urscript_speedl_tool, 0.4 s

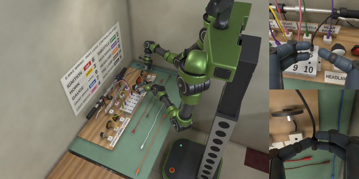R 34 1318 1531, 6 99 15, 41 -16 90, 4, tips 0 -10 128, 12 11 131, -12 11 132. L -71 1271 1243, -85 43 30, 36 6 93, 13, tips 0 15 130, 12 -14 131, -12 -14 131. Base. Camera 1390, -5 72 70, 100 7 0

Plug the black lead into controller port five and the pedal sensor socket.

speedl(in_tool([-0.004, 0.000, -0.056, 0.02, 0.72, 0.03]), a=5) # right
rq_move(255) # right
set_thumb([0.000, 0.000, 0.000]) # right
set_index([0.000, 0.000, 0.000]) # right
set_middle([0.000, 0.000, 0.000]) # right
speedl(in_tool([0.000, 0.000, 0.000, 0.00, 0.00, 0.00]), a=5) # left
rq_move(229) # left
set_thumb([0.000, 0.000, 0.000]) # left
set_index([0.000, 0.000, 0.000]) # left
set_middle([0.000, 0.000, 0.000]) # left
set_base([0.000, 0.000, 0.000])
